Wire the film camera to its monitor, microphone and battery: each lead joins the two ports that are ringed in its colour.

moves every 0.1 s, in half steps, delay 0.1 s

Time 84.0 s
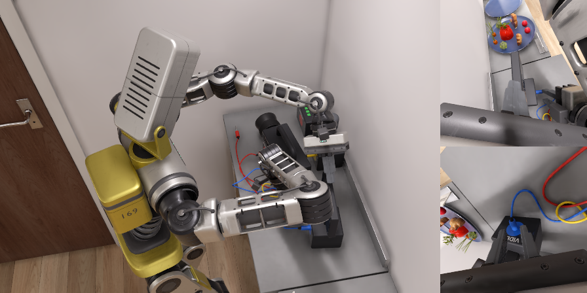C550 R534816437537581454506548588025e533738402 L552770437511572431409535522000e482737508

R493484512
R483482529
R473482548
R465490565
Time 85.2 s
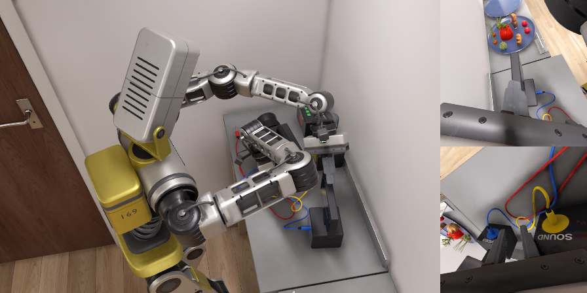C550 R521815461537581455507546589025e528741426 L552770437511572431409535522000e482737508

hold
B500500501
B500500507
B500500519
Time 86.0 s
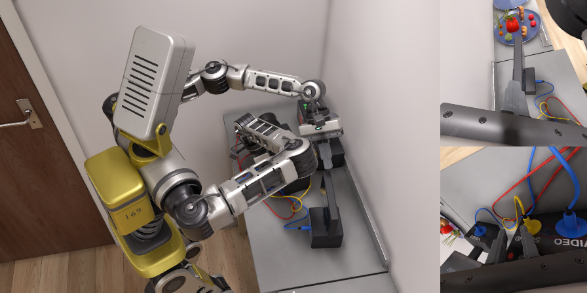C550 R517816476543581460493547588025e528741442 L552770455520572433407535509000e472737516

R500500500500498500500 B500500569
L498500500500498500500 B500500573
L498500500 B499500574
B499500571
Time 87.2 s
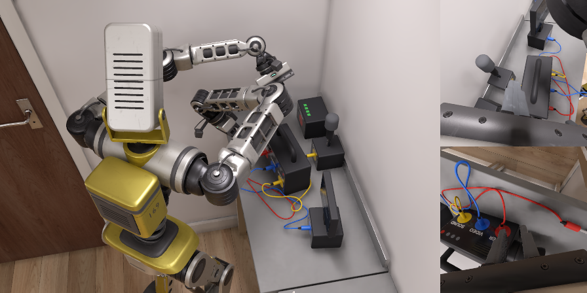C550 R493816513557581483455547576025e517741488 L532770511548571449413535467000e434737530

hold
R498500500
hold
hold
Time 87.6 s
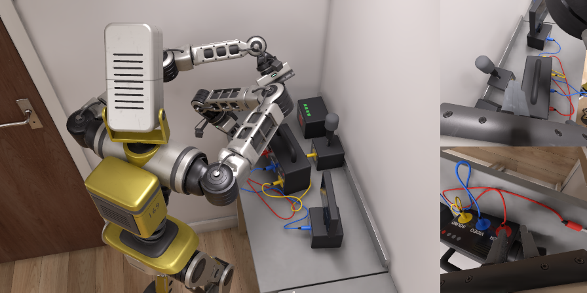C550 R493816513556581483456547576025e518741488 L532770510548571449412535467000e435737529

hold
R499496502499494504500 L491494506504500501500
R495492505497486511500 L481488513509498504500
R491490515495476520500 L461478526515498509500
R488492526495464528503 L445468537521498511500
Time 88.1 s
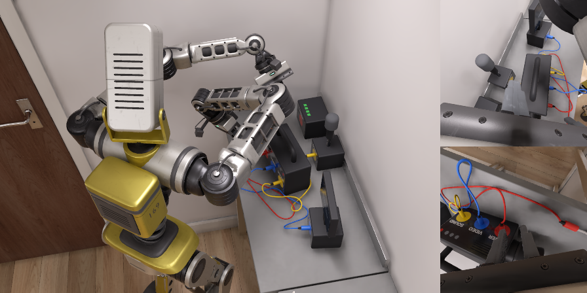C550 R492815514554583485450546573025e519740487 L530769512547574452412535468000e433735531

R489496538496454532500 L432460548528496512500
R489504546498450533500 L423458555530496513500
R489510548500448533500 L418458558531496515500
R493514545504446532500 L416462558529496515500
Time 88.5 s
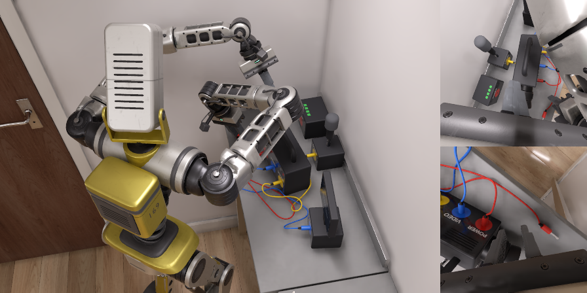C550 R490814523533594499417530547028e527741481 L514760524541587472410534473000e418720536

R493518545507444529500 L414468559529494515500e437446504
R492520543511446526500 L411472557531496515500e436448500
R493520539512448522500 L407476557531496515500e434456500
R495518530513454519500 L407482557531496515500e432464499
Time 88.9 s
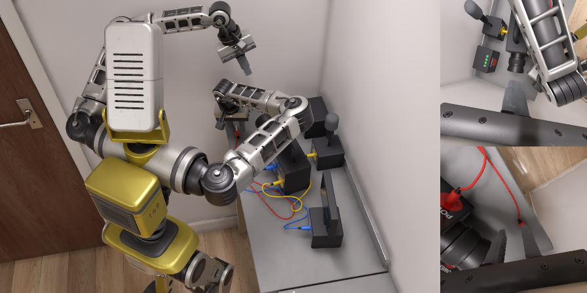C550 R488818533510599514401509509028e533746475 L495753537532595494407530477000e404709538

R495514520512466514500 L405488557531496515500e432470499
R497510511508478508500 L407492555530496513500e431476497
L414496551528496514500e439480495
L427500545524496513500e451486494
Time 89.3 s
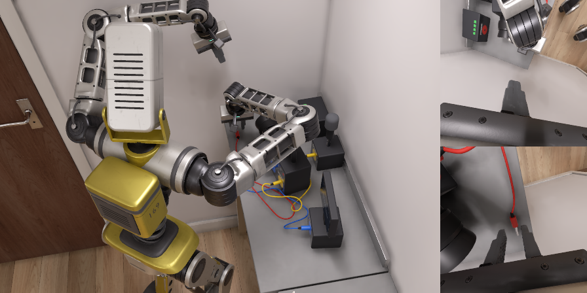C550 R488821537497598522401500487028e536749473 L477750548524596515406526480000e392704538

R500500500 L450500531517496508500
L469500518512498505500
L485500508
L497500503
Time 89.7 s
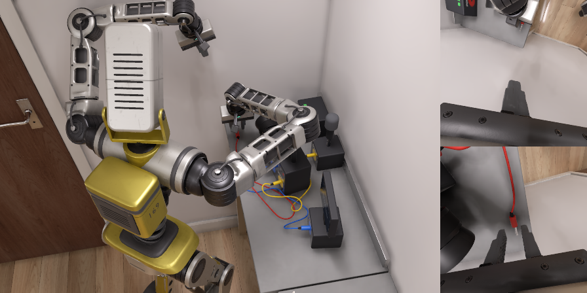C550 R487821537497597522401500487028e536749472 L465750556517594529405523482000e383702537

hold
hold
R499514502
R498530507
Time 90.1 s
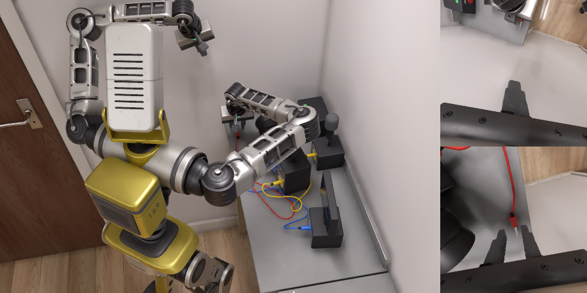C550 R487821537497597522401500487028e536749472 L464750556517594530404523482000e383702537

R498542507
R499542504500502500500
R500538502
R498530500
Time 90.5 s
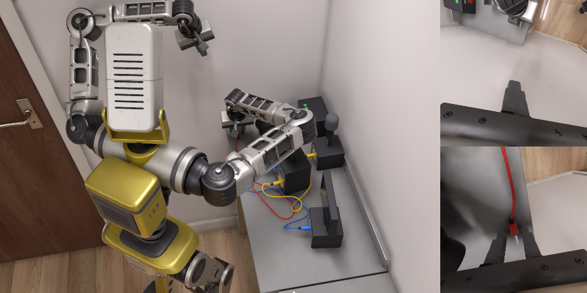C550 R487830538497597522401500488028e534754474 L464750556517594530404523482000e383702537

R499516502
R500504500
hold
R500504500500500500472
hold
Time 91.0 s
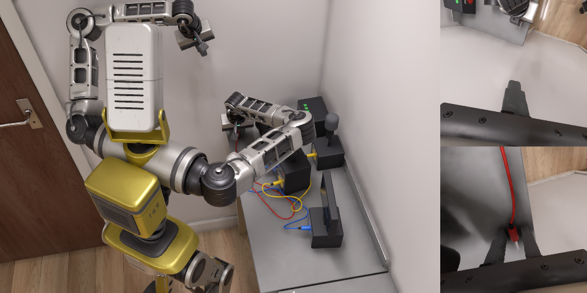C550 R487833538497597522401500488028e534756475 L464750556517594530404523482000e383702537

hold
hold
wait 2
R502496500
R502486501
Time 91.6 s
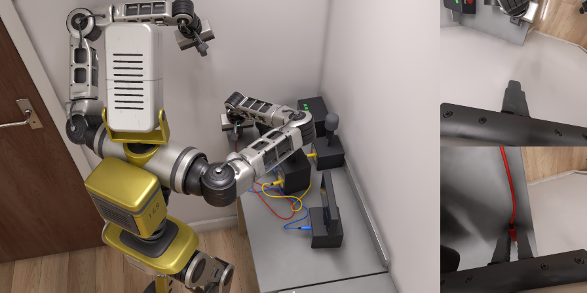C550 R487832538497597522401500488012e534755475 L464750556517594530404523482000e383702537

R502466501498502500500
R505450503498508500500
R509440504494522500500
R514434505489534499500
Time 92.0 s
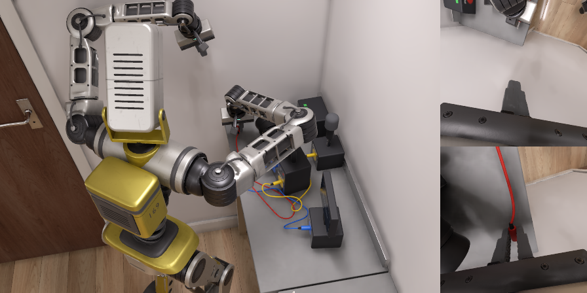C550 R488823539499598520400500496012e534750474 L464750556517594530404523482000e383702537

R520432507487544499500
R527434508487552497500
R536440505486556495500
R543446506488558493500e487464507
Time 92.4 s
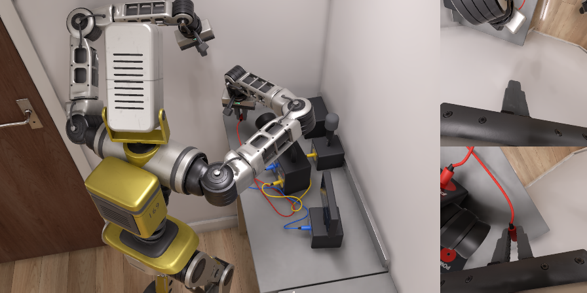C550 R493810540505599511404502528012e532745476 L464750556517594530404523482000e383702537

R553454507490558492500e487466507
R562464507491556490500
R567478506491556488500
R571490505493556487500
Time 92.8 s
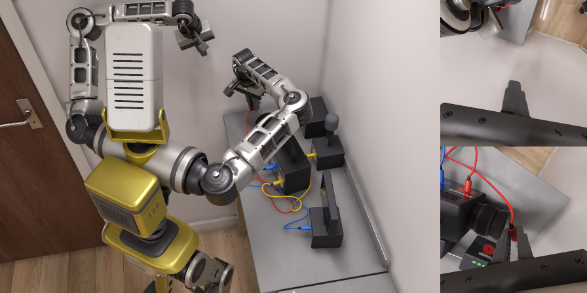C550 R506800541514599499426511566012e530738477 L464750556517594530404523482000e383702537

R573500502494556485500
R573504502496554483500
R565506502498550482500
R554506503500544484500
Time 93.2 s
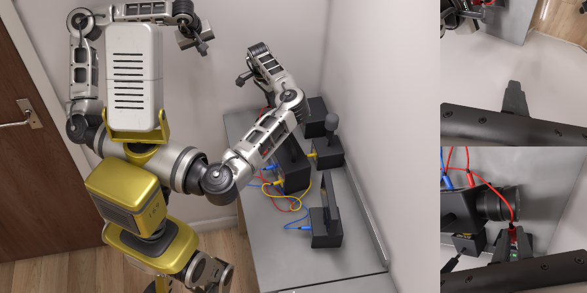C550 R521800541522597486461521590012e528738479 L464750556517594530404523482000e383702537

R540504502499532488500
R523500502500520492500
R511498501
R504498501500502498500
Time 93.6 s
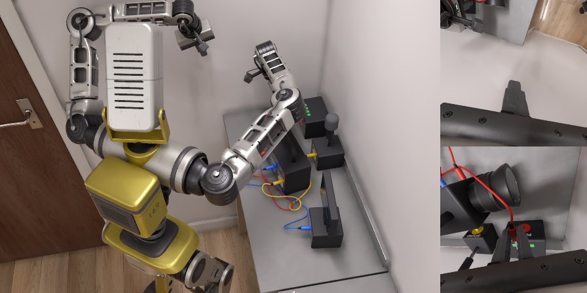C550 R529801541526595481484524596012e526739481 L464750556517594530404523482000e383702537

hold
hold
R500520500
R504538501
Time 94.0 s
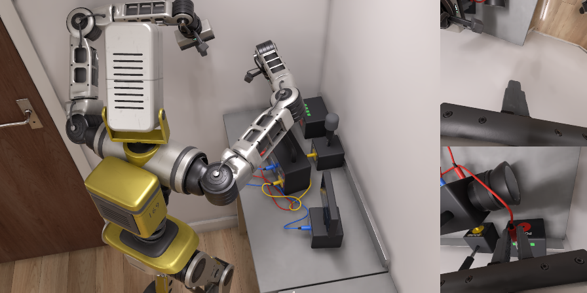C550 R529801541526594480484524596012e526739482 L464750556517594530404523482000e383702537

R506554500500502500500
R507560502
R509564502502502500500
R508562500
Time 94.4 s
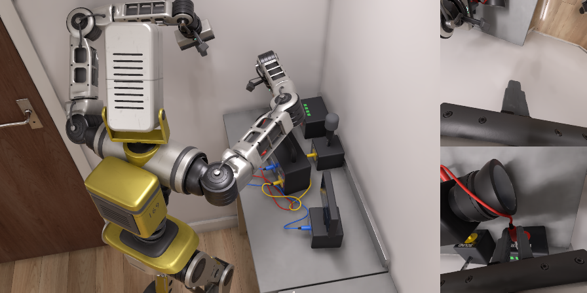C550 R531813542526594480485524596012e525745483 L464750556517594530404523482000e383702537

R506550500
R504534501
R502522501
R502514501
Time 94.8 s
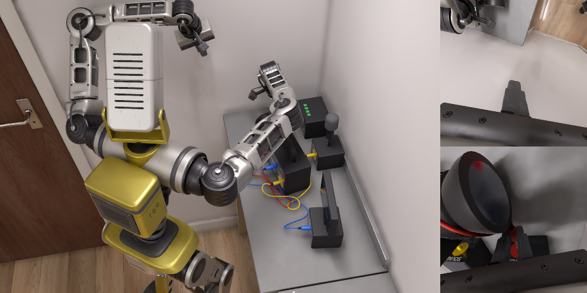C550 R532823542526594480485524596012e525751483 L464750556517594530404523482000e383702537

R506508500
R511504501
R513502503
R511500503
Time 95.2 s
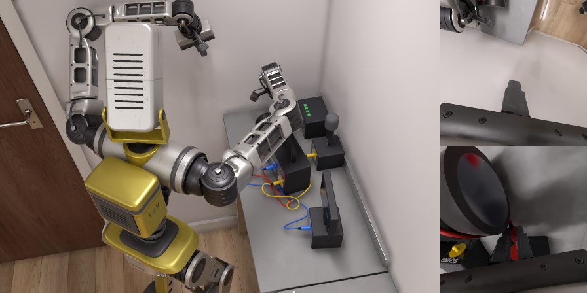C550 R534824542526595480486524596012e525752484 L464750556517594530404523482000e383702537

R511500501
R513500503
R515500502
R515502502
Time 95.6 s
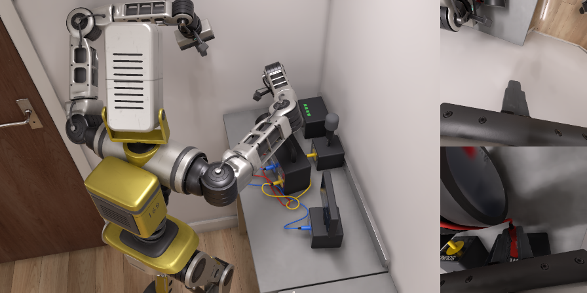C550 R536824542526595480485524596012e524752484 L464750556517594530404523482000e383702537

hold
hold
hold
R515500502
R526498504501502498500
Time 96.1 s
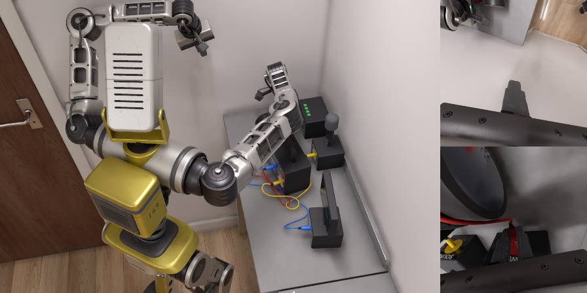C550 R537824542526595480485524596012e524753484 L464750556517594530404523482000e383702537

R532498502501502496500
R535498501500502494500
R542496504502502491500
R544496503
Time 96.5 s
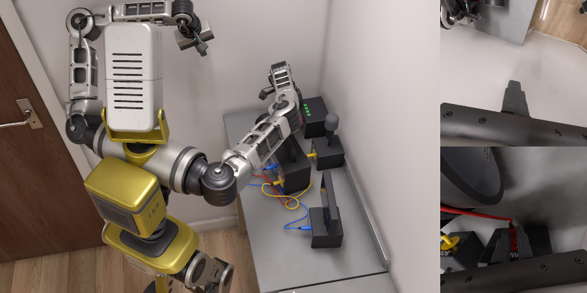C550 R541824543526595481486524596012e524753484 L464750556517594530404523482000e383702537

R546494501502502491500
R550494502
R550494502501504489500
hold
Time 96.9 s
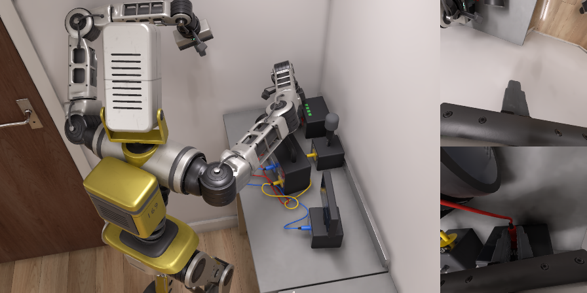C550 R543824543525595480485524596013e523754485 L463750556517594530405523482000e383702537

R547494498 L508502500
R548494500 L506502500
hold
hold
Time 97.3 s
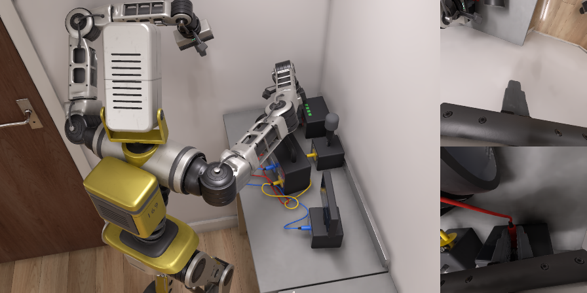C550 R544824543525595480486524596012e522755485 L464750556517594530404523482000e383702537

R533496500503502489500
R520498499502502493500
R508500500501500496500
R498502499500500498500
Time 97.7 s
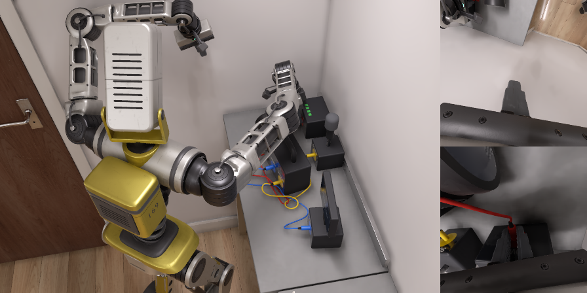C550 R544824543525595480486524596012e523754484 L464750556517594530404523482000e383702537

R496502499
hold
hold
R496502499500500500512
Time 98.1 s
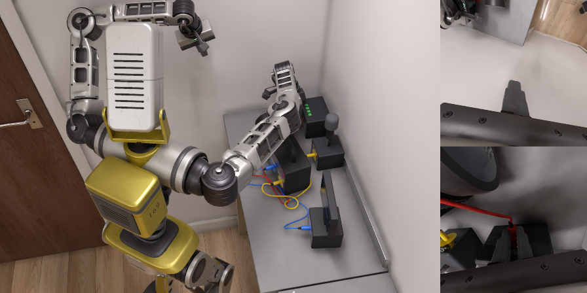C550 R544824543526595481486524596012e523754484 L465750556517594530404523482000e383702537

hold
hold
hold
R498494500
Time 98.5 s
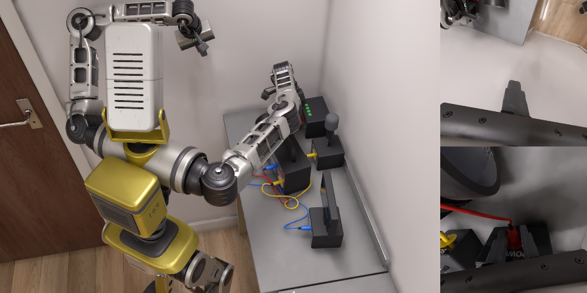C550 R543824543526595481486524596024e523754484 L464750556517594530404523482000e383702537

R494486501
R489476505
R485466506
R483466506
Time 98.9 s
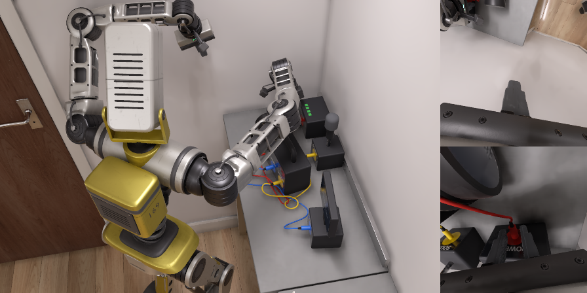C550 R541819544526595481486524596024e523751485 L464750556517594530404523482000e383702537

R488474503
R495484503
hold
R498500500
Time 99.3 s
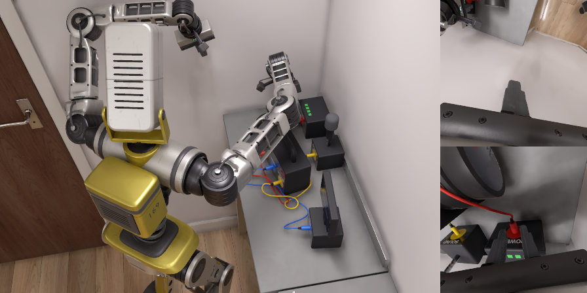C550 R539815545526595481486524596024e523749485 L464750556517594530404523482000e383702537

hold
hold
R500490498 L500500500500500500527
R497474497 L500500500500500500540
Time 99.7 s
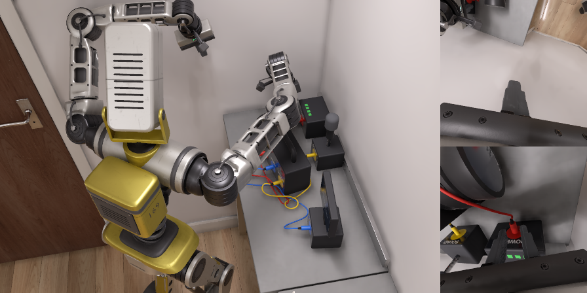C550 R539815545526595481486524596024e523749485 L464750556517594530404523482003e383702537

R491454488 L500500500500500500535
R482436476500500500507 L500500500500500500540
R470428462
R460426448498500500514e531440459
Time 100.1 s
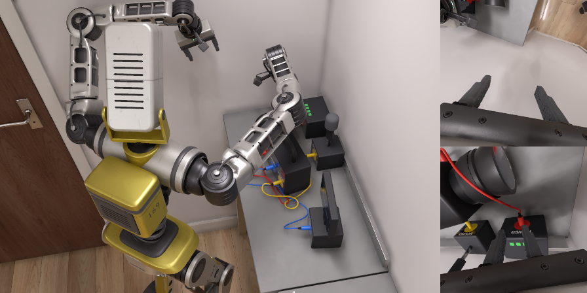C550 R535802540526595481486523596031e528740479 L464750556517594529404523482080e383702537

R456428439e530444455
R455430435498502500512
R460432432
R468432432500500502512
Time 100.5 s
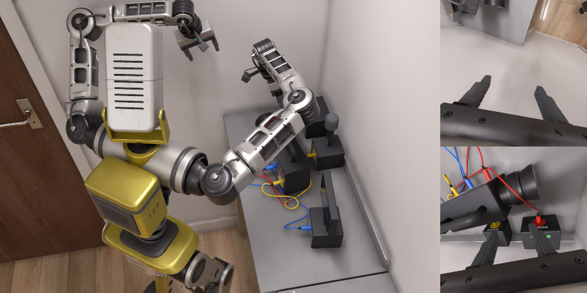C550 R526788528527594480486524596055e533731472 L464750556517594529404523482080e383702537

R482434438e514448451
R493442446498500500513e503440454
R496460462e502460467
R498478476e503484481
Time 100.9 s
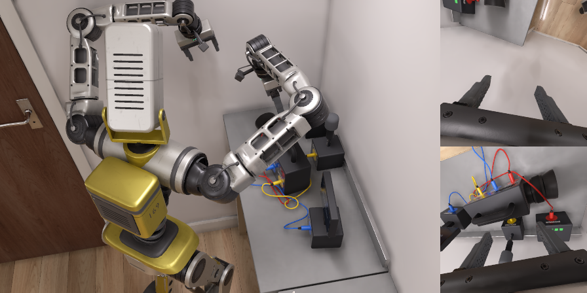C550 R522774515526595481485523596080e536720461 L464750556517594529404523482080e383702537

R499492488
hold
hold
R500500502
hold
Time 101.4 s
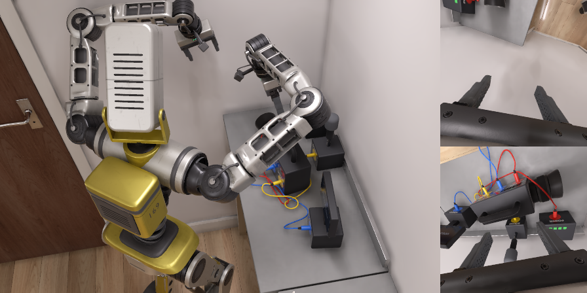C550 R522773513526595480486524596080e537718458 L464750556517594530404523482080e383702537

hold
hold
hold
hold
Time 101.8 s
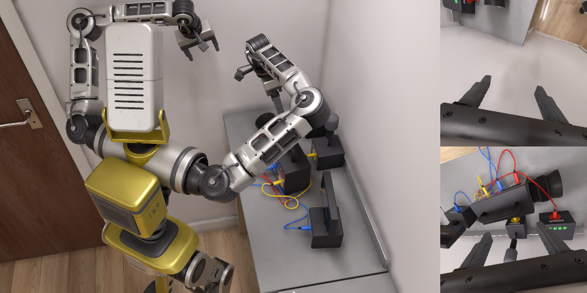C550 R522773513526595480486524596080e537718458 L464750556517594530404523482080e383702537

hold
hold
hold
hold
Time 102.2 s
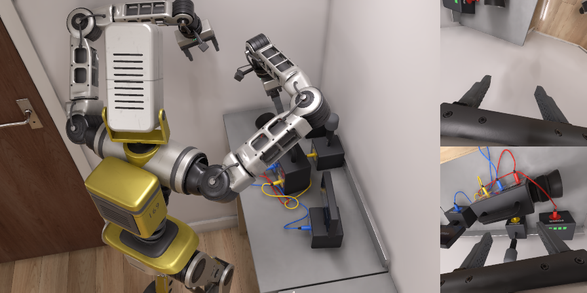C550 R522773513526595480486524596080e537718458 L464750556517594530404523482080e383702537

done
